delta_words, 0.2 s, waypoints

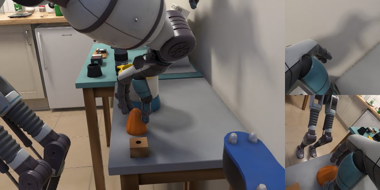R -32 339 666, 0 100 1, -66 -1 75, 56, tips 21 20 154, 30 96 155, 6 97 155. L 102 88 987, 0 100 0, -99 0 14, 119, tips 22 14 152, 30 -130 154, 6 -130 154. Camera 399, -1 40 92, 100 4 0

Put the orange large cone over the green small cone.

R down 13 tipaway 0 open 1t500499500i500501500m500500500 L right 0
